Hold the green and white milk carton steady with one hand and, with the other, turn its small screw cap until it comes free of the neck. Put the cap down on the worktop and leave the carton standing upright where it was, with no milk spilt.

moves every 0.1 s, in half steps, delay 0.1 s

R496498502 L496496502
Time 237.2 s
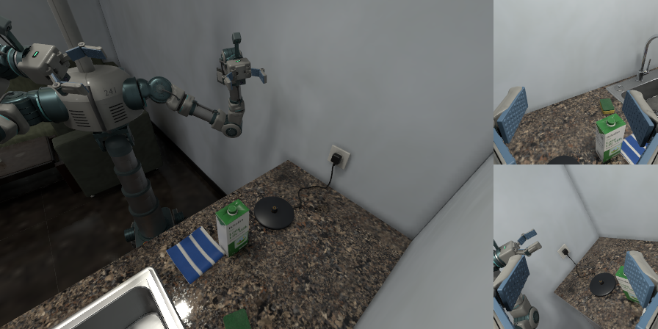C540 R421536371600507494492543410096e319585338 L505556413529507404405511472096e486630479

B503502505
B510507518
B519513535
B527519551
B532524561
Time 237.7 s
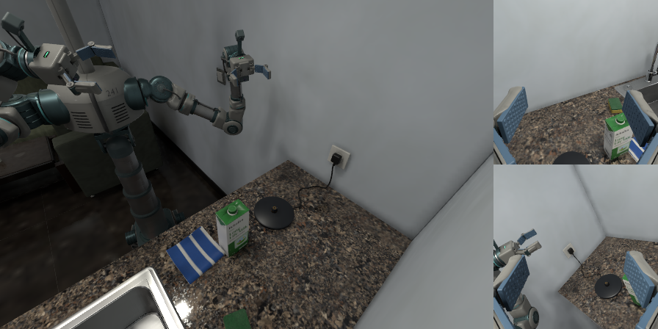C540 R430536372600506501499543410096e330585334 L511555420536507407407512465096e489630483

B535526566
B535526565
B531522558
B525517547
B516510531
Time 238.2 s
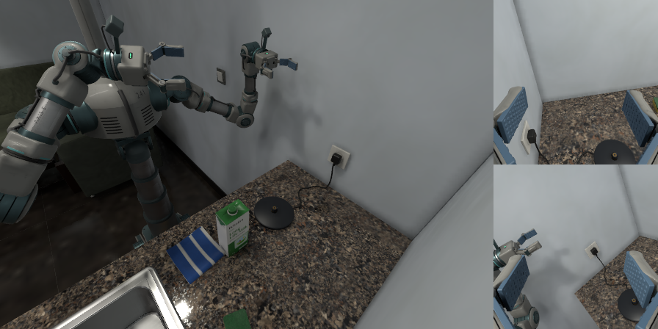C540 R471537383597507524519543412096e378585322 L539557448556507417417511445096e498630503

B507504514
hold
hold
hold
hold
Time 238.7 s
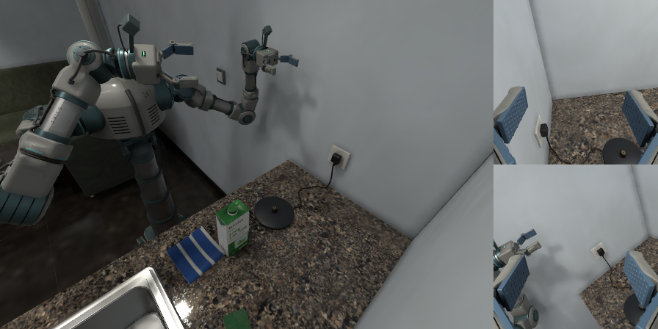C540 R473536385596506528522543412096e388586320 L538555452559507420420512442096e500629509

hold
hold
hold
hold
hold
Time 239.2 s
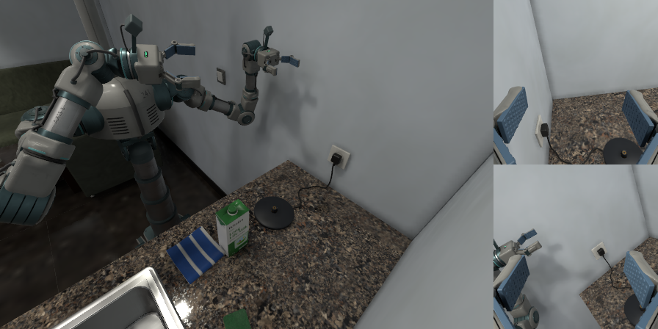C540 R475536386596507528522543412096e390585321 L540556453559507420419511442096e500630509

R495502494508500503500 L491502491502504499500
R498510492517502508497 L489510481503508501500
R503520488530504517500 L486526465503514501500
R508530483545506525493 L482540451505522502500
R513544476563510537500 L479556435505530502500
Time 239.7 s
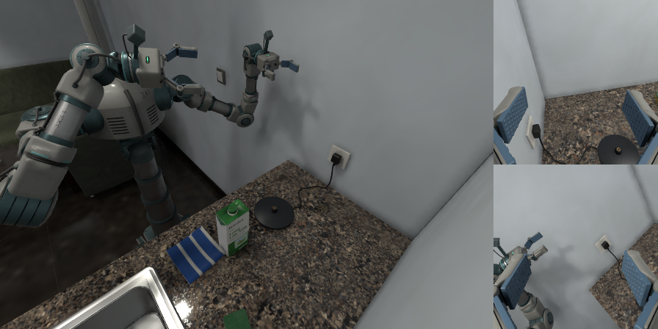C540 R475540384595511527516559421091e390587321 L538560448553509415415512448096e499632507

R518556472576516544495 L475568423508536503500
R521564468583522550500 L472572416508538503500
R520566467586528553496e524538518 L470576412508540503500
R518566467585536555500 L468578411508542503500e484532461
R518566467584540558495 L468576413508542503500e487526458
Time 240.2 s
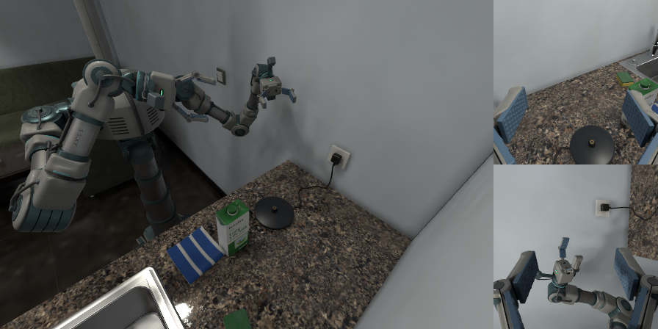C540 R481557376591534526470594482080e394597324 L533580426521516404403512481096e494642500

R520564467580546558500 L469576415508542503500e491520458
R520566467576552559496 L469578415508542503500e495516456
R518568467572560559500 L469576415506540504500e497512451
R517566466567566559495 L470576412506540504500e499508445
R517566466562572557500 L470576412505542502500e503502439
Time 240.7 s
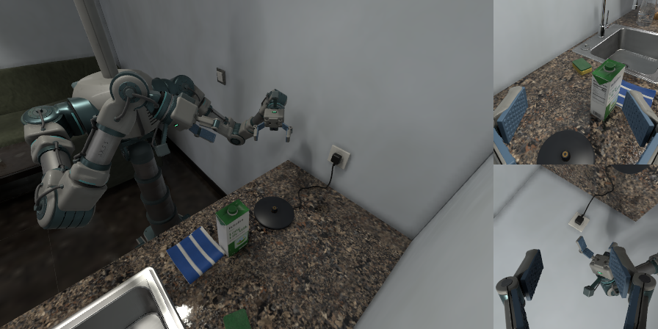C540 R488575367574563521440549563069e400601329 L526602402483523404402508520096e492648488

R517566466558578559496 L471578414505542502500e505498434
R516566468551582558500e529474520 L471576419506540504500e505492429
R514566469542586558496e517450508 L472574420506538504500
R512564468532590556500e518440509 L473568427505536502500
R510562469526588552497e527446520 L473564437504532500500
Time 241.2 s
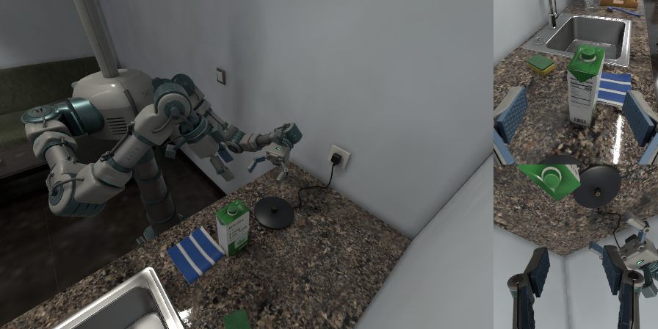C540 R494594358544589513497487599057e407595334 L519623379447525419417503555096e492647470

R507556477517584545500e531452528 L477556451503526501500
R505550482510576540500e537464536 L480550463503522501500
R503540488503566534497e533468538 L481540474503518501500e504484471
R498536492499556527496e531478538 L483532483503514501500e504484470
R496528495497546521500 L489522492502510499500
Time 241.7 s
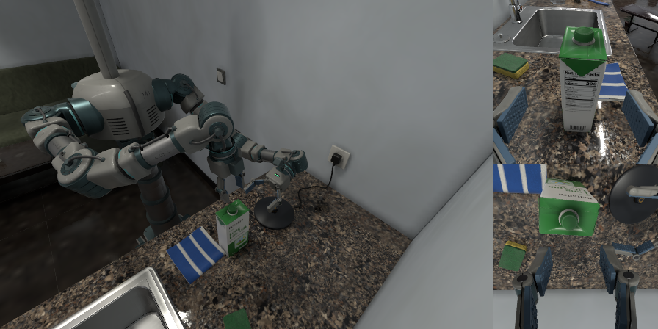C540 R496609352512599503567490574050e414584341 L514638368430525434431501573096e494643457

R495522498497534517500 L491510495
R496514500498522510500 L493504499502502499500
R494506501498514505500
R494502501 L496496502500500500500
R496500500498502501500
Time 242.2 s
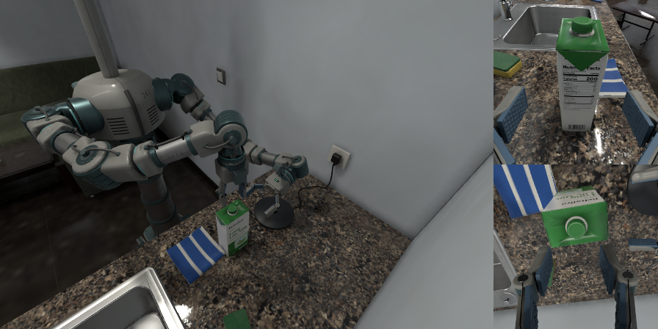C540 R496614352500600500584500555050e419583346 L513641367427526437435500576096e493641454

hold
hold
hold
hold
R492494502
L494494501
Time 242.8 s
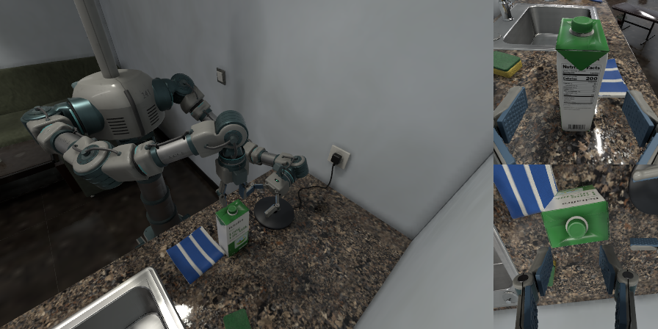C540 R496614352500600500584500555050e419583347 L513641367427526437434500575096e493642454

hold
R494496501
hold
hold
R496500502500518500500e503488505 L481508493
R495504503500540500497 L466522483
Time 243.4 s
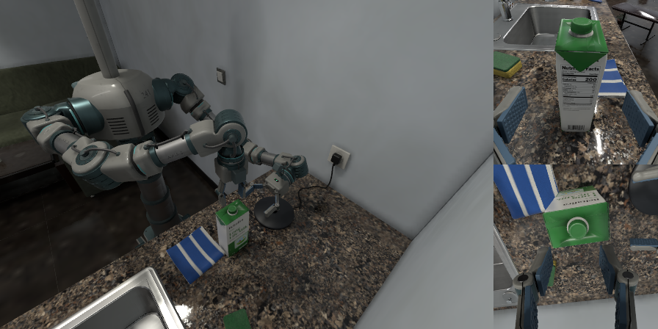C540 R496614352500600500584500554050e419583346 L513641367427526436434500575096e493642454

R495506503502568499500 L451532470
R493512503502590499496e504508503 L442536461500500500492
R494514505499600498500 L446532459
R495512504499602498500 L455522466500500500481
R496512506499604498500 L468514478
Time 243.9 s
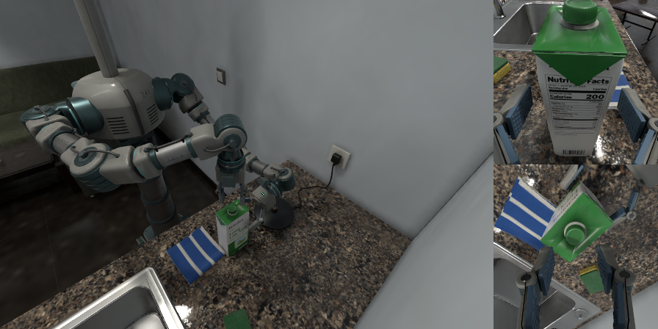C540 R496617353500600500599500483046e418583345 L501650358427526437434500576086e487647451

R494512507500602500500 L479506488500500500476
R494510507500592500500e504508505 L489502494
R495510504500578500497
R496506502499554498497
R496502502499534498500
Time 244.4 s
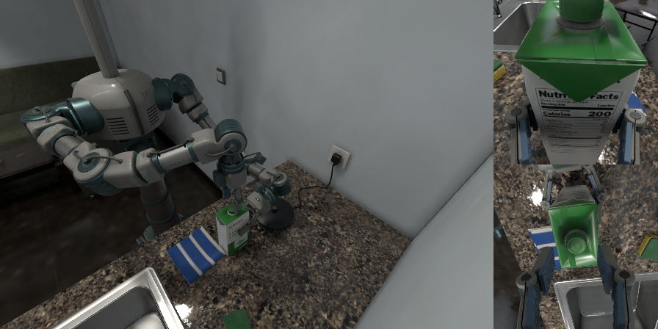C540 R495621354500600500554500416044e418587345 L498652355427525437435500576059e485648450

R496498500500516500500
hold
hold
hold
hold
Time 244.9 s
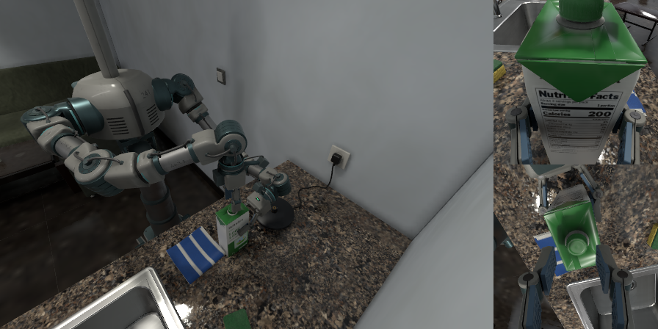C540 R496621354500600500545500411043e418588346 L498652355427525437435500576059e485648450

R495512498500500500497
R494526496500500500494
R495530498
R496522500
R496510500
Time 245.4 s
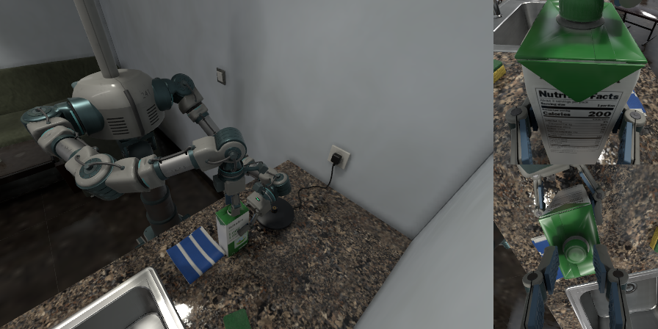C540 R495627354499600500545500411037e418591345 L498652355427525437435500576059e485648450

hold
hold
R496498500499500498463
hold
hold
hold
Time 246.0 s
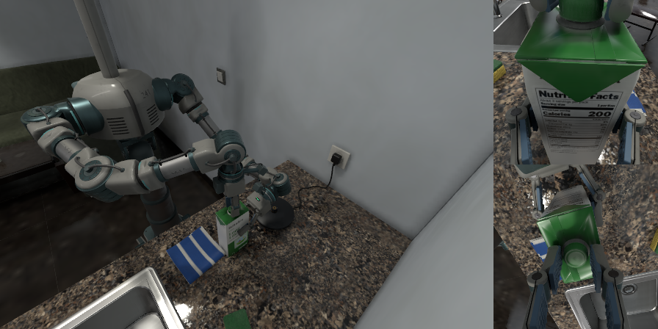C540 R495628353500600500545500411026e417592344 L498652355427525437435500576059e485648450

hold
hold
R496496500500494500500
R496496500500480500500
R496496500500462500500
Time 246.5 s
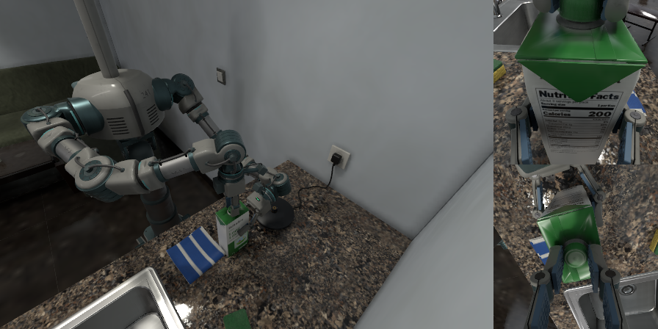C540 R495628353500600500548500412026e417592345 L497652355427525437434500576059e485648450

R496496502501442502500
R496496502501422502500
R496496502500406500500e501490502 L496498500499502498500
R496496500503394501500
R496496500501392502500
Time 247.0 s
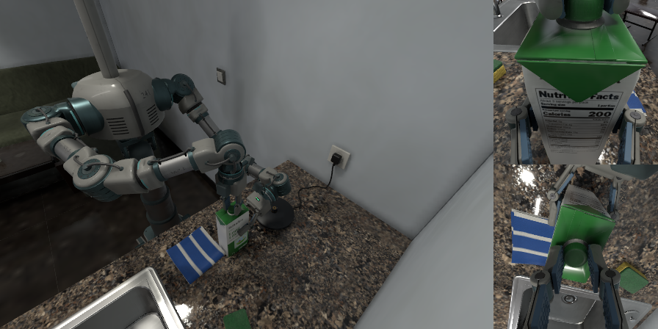C540 R495628353501600500592499461026e417591344 L497652355427525437435500576059e485648450

R496496502501392502500
R496496500501392502500e504486505
R496496500501392502500
R494496501499392503500
R494496501499392503500
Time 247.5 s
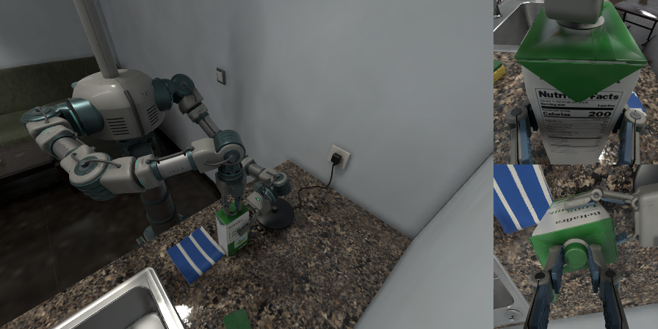C540 R495628353501600501583499556026e417589343 L497652355427526437435500576059e485648450

R494496501499392503500
R496496500499392503500
R496496500497392504500e507488510
R496496500497392504500
R496496500498390501500
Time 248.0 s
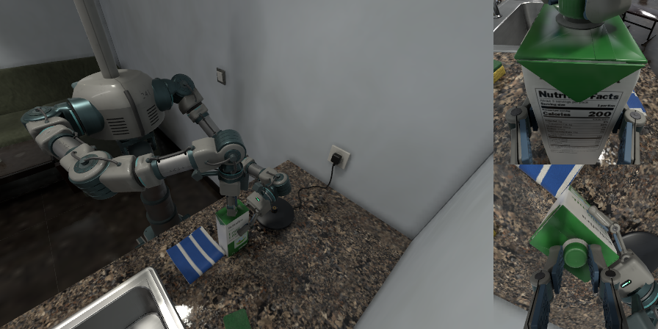C540 R495627354500600501497499600026e417588343 L497652355427525437435500576059e485648450

R496496500498392501500
R496496500498392501500
R496496500498392501500e502488504
R495496498500392500500
R495496498500392500500
